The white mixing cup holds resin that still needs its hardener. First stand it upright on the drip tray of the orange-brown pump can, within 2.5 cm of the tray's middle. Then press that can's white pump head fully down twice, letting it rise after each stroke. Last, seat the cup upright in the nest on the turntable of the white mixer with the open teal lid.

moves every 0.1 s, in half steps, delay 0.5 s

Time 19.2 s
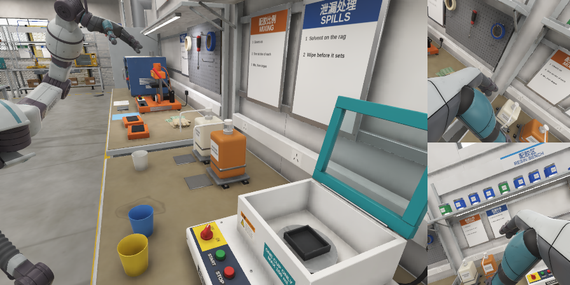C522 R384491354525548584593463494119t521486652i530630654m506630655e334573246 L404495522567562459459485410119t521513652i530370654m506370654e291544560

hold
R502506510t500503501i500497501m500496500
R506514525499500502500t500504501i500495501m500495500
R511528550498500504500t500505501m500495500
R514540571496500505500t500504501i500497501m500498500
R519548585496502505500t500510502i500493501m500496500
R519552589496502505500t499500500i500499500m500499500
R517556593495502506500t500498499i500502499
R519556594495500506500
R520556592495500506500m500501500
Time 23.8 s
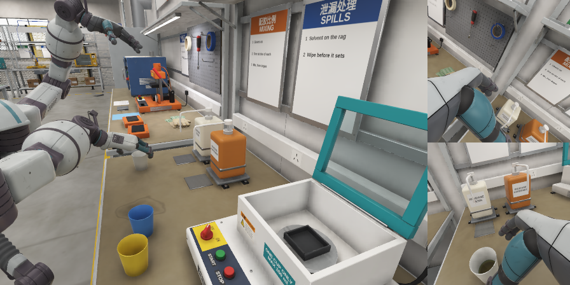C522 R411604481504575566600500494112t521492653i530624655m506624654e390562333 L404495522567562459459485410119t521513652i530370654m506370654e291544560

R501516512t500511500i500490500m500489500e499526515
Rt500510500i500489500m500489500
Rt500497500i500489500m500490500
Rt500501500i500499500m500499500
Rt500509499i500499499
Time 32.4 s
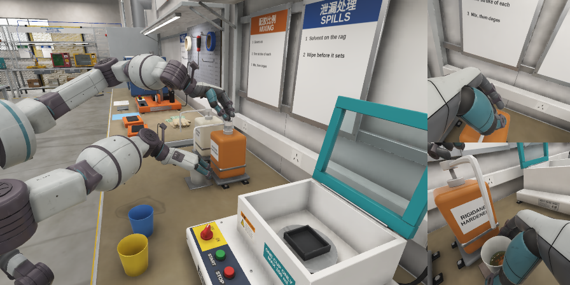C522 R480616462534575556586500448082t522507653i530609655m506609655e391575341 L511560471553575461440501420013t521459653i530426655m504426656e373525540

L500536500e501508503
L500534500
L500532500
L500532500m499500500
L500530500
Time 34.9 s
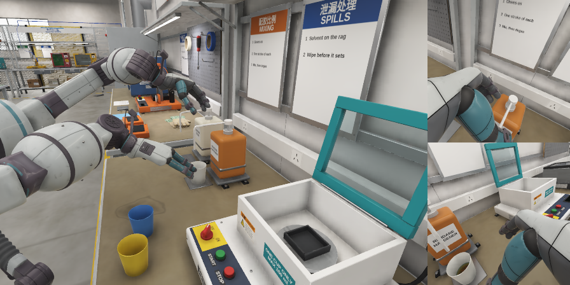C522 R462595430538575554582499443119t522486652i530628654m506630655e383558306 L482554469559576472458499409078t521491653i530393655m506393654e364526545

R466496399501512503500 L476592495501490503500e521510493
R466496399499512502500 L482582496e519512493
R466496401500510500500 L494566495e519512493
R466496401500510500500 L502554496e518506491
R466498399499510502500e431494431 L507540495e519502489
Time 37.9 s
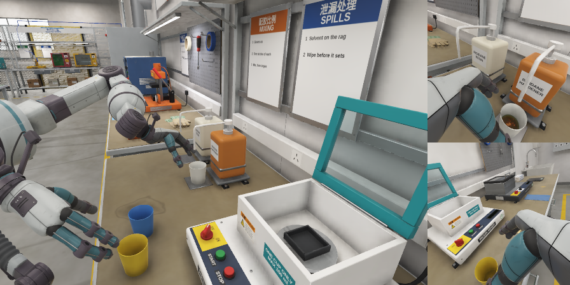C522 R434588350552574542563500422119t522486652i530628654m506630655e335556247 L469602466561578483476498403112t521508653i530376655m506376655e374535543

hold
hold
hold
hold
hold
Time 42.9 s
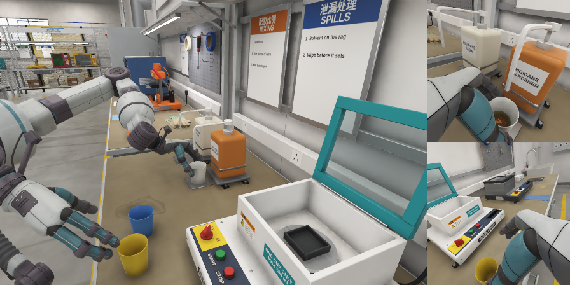C522 R434588350552575541563500422119t522486652i530628654m506630655e335556247 L479614465561577485476499403089t521497654i530387655m506387655e384537537

L500500500t500498499i500500499m500502499
Lt501491499i500503499m500504499
Lt501485499i500507499m500505499
hold
Lt501485499i500510499m500509499
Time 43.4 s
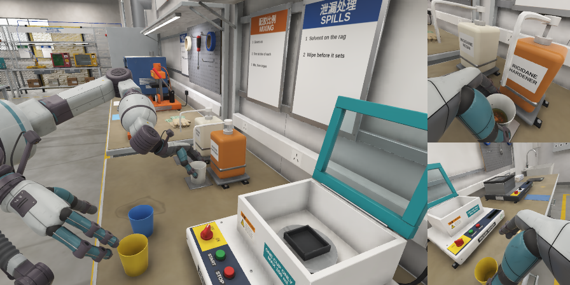C522 R434588350552574542563500422119t522486652i530628654m506630655e335556247 L481616464562577485476500403062t521484654i530401655m506402655e385537536

Lt500485498i500511499
hold
hold
hold
hold
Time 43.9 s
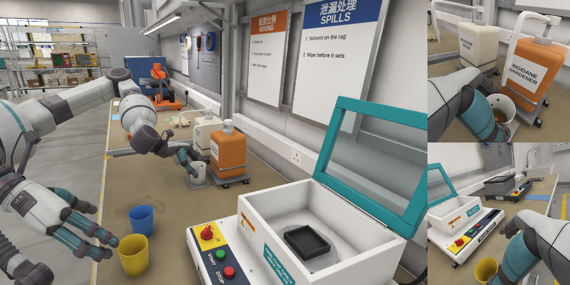C522 R434588350552574542563500422119t522486652i530628654m506630655e335556247 L481616464562577485476500403060t522483653i530402655m505402654e385537536

hold
hold
hold
L498484499
L494468495
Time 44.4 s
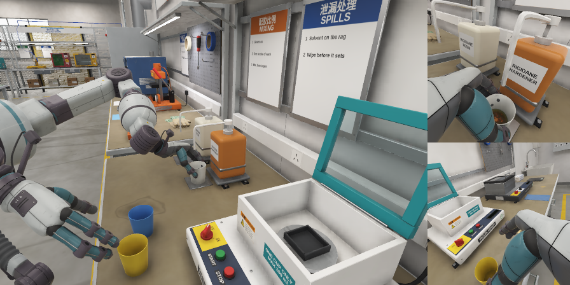C522 R434588350552574542563500422119t522486652i530628654m506630655e335556247 L481616464562577485476500403059t521483653i530404655m505404655e385537536

L480454481
L464448465
L446446447
L436446436500504500500
L447446426502510501500
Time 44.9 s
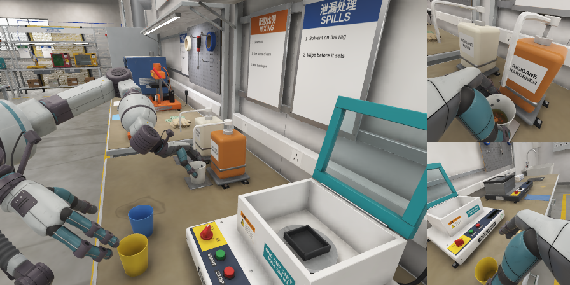C522 R434588350552574542563500422119t522486652i530628654m506630655e335556247 L481615464562577485476500403059t521483653i530404655m505404655e385537536

L468442420502516501500
L498438417500518500500
L523438416499520502500
L545440420499522502500
L558442426500524500500
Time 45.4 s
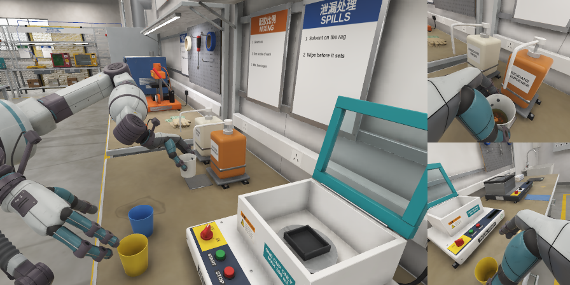C522 R434588350552574542563500422119t522486652i530628654m506630655e335556247 L470601454562577484475500403059t521483653i530404655m505404655e385530534

L567444430498526499500
L572444433498526499500
L576446435498526499500
L576448435498526499500
L579450434499526497500
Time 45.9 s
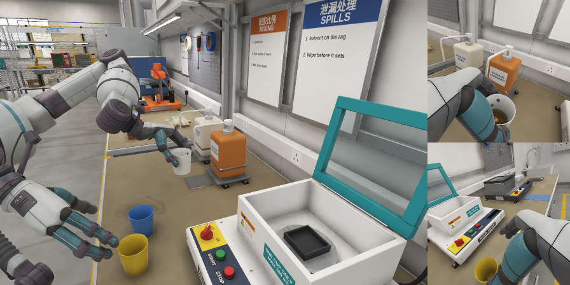C522 R434588350552574542563500422119t522486652i530628654m506630655e335556247 L471586432558577475460500408059t521483653i530404655m505404655e389515521

L581454435499526497500
L581456433498526499500
L581460433498526499500
L582464431497524496500
L584470432497524496500
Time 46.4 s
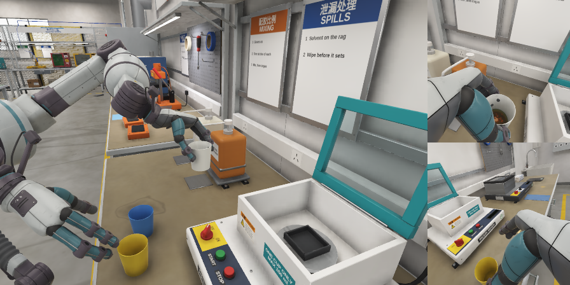C522 R434588350552575541563500422119t522486652i530628654m506630655e335556247 L487573415552578464442500418059t521483653i530404655m505404655e394507510

L585476430497524496500
L588480429497524496500
L588486427499524497500e553540437
L588490427499522497500t502484498i499508499m501508498e557552432
L588500429497520496500e557560428
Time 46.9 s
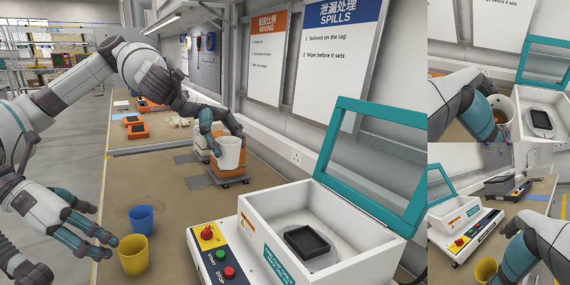C522 R434588350552575541562500422119t522486652i530628654m506630655e335556247 L510561394540578452424499435059t521483653i530404655m505404655e402504496

L585506430497520496500e552564425
L573520442497516496500e546558429
L561532452497510496500e535552437
L550542460497506496500e535568450
L539564470499504497500e535586468
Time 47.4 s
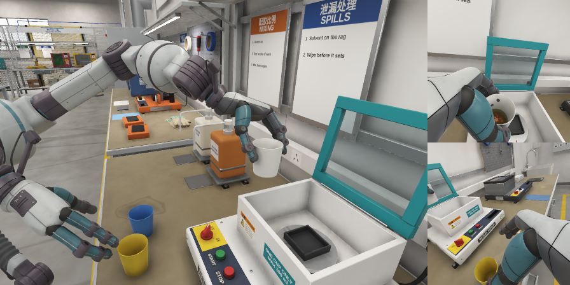C522 R434588350552575541562500422119t522486652i530628654m506630655e335556247 L532557375529578444411499454059t521483653i530404655m505404655e414511478

L529588481e528590487
L518592491
L508580497
L500560500
L497548501
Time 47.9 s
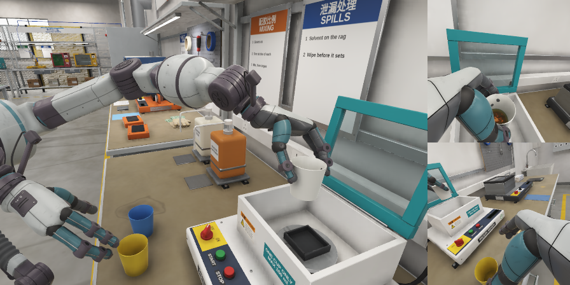C522 R434588350552575541562500422119t522486652i530628654m506630655e335556247 L548562360521578440406499465059t522483653i529404655m506404655e426527460

L499538502
L502526501
L500510500t500484498
hold
L499498502
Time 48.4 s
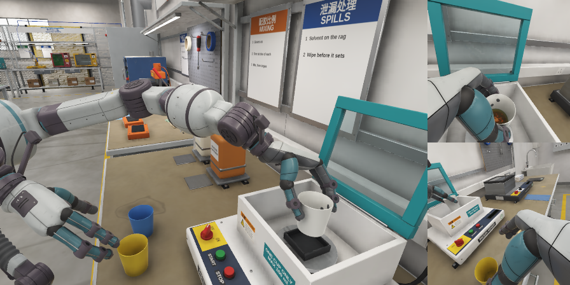C522 R434588350552574542563500422119t522486652i530628654m506630655e335556247 L553584356521577440406500467059t522483653i529404655m506404655e430542458

hold
hold
hold
hold
hold
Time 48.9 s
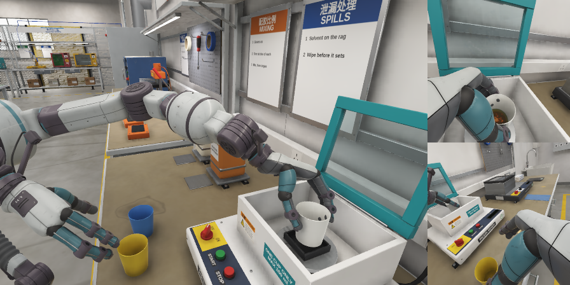C522 R434588350552574542563500422119t522486652i530628654m506630655e335556247 L553590356521577440406500466059t521483653i529404655m506404655e431544458

L499502502
L500506504
L499510506
L500510509
L499510506
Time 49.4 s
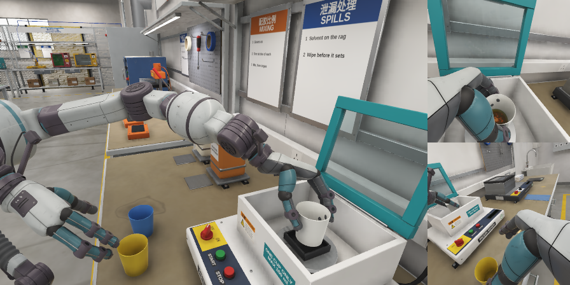C522 R434588350552574542563500422119t522486652i530628654m506630655e335556247 L553590357521577440406500466059t521483653i529404655m506404655e431544458

L501510503
L500512500
L500512500
L500512500
L498510499
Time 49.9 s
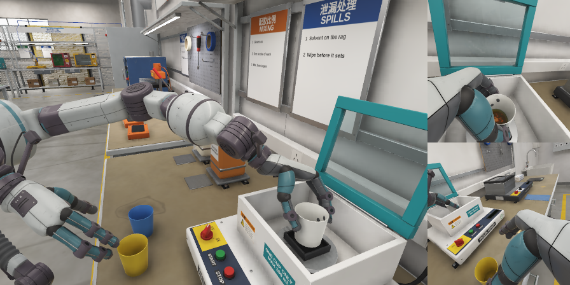C522 R434588350552574542563500422119t522486652i530628654m506630655e335556247 L553592358521577440406500466059t521483653i529404655m506404655e431545460

L498510499
L500510500
L500512500
L500500500
hold
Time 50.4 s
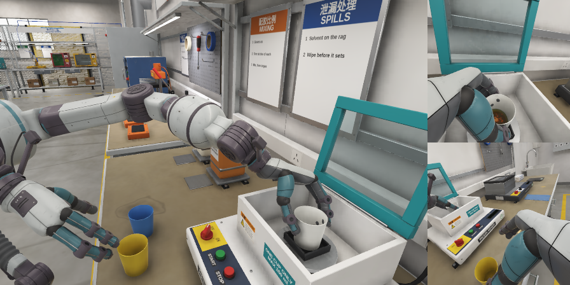C522 R434588350552574542563500422119t522486652i530628654m506630655e335556247 L553595358521577440406500466059t521483653i529404655m506404655e431546460

Lt499484498i500508499
L500500500
hold
hold
hold
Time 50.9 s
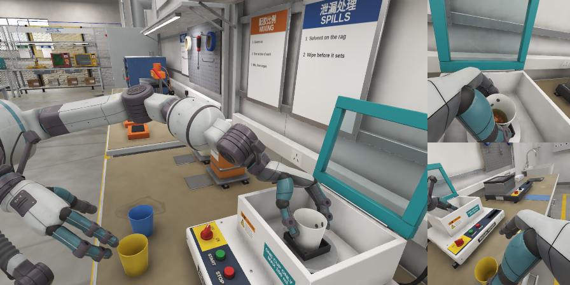C522 R433588350552574542563500422119t522486652i530628654m506630655e335556247 L553596358522577440406500466059t522483653i529404655m506404654e431546460

L500500500500498500500t500486499i500507499m500507498
L500500500498496499500t500494500i500503500m500503500
L500500500498496499500t500501500i500499500m500500501
L500500500500496500500m500499500
Li500499500
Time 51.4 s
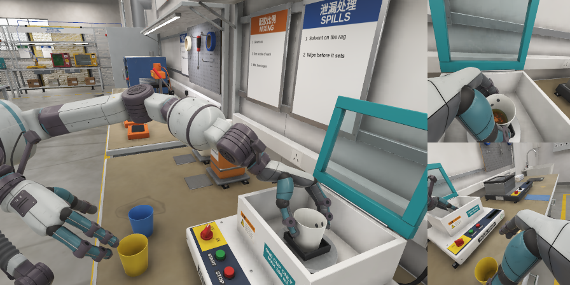C522 R434588350552574542563500422119t522486652i530628654m506630655e335556247 L553596358521577440406500466059t521483653i530404655m506404654e431546460

Lt500501500i500499500m500499499
L500498500t500502500i500498500m500498500
L499494502t500506500i500494500m500492500
L497480505t500508500i500491500m500490500
L495466511t500509500i500489500m500489500
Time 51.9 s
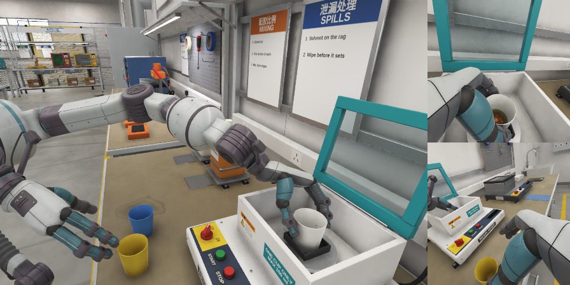C522 R434588350552574542563500422119t522486652i530628654m506630655e335556247 L553596358523577440407500464062t521485653i530403655m506403655e431546460

L490444520t501509500i500489500m500490500
L485426526t501510500i500489500m500490500
L470412530t500511500i500489500m500489500
L457410530t500511500i500490500m500489500
L442416528t500510499m500489500
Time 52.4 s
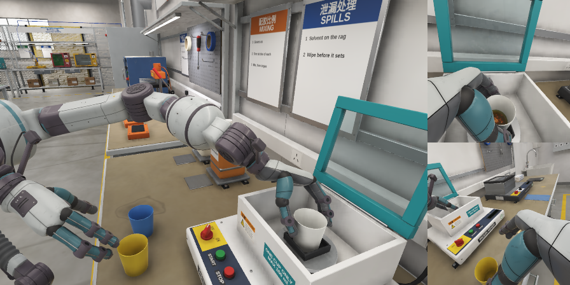C522 R434588350552574542563500422119t522486652i530628654m506630655e335556247 L553594358523577441407500463075t521491653i530396655m506395654e431545460

L431424524i500494499m500492500e473464560
L425432522i500495499e474470558
L428440521
L439452515
L457468510
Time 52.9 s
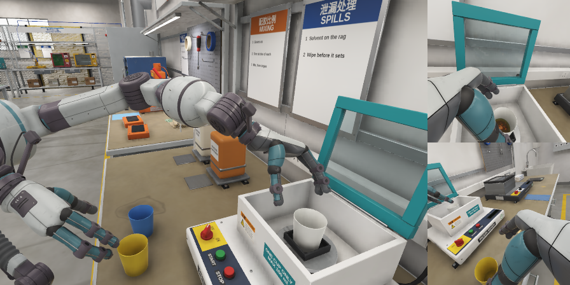C522 R434588350552574542563500422119t522486652i530628654m506630655e335556247 L548578364524577440407500463106t521506653i530379655m505380655e427535469

L478484505
hold
hold
hold
hold
